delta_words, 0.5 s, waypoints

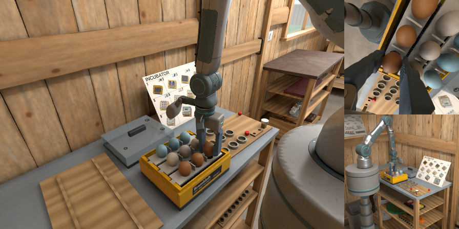R 94 465 577, 0 100 0, -81 0 59, 41. Base. Camera 1420, -2 49 87, 100 5 0

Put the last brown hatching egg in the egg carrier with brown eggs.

R down 14 near 1 tipaway 0 close 2 B500501500
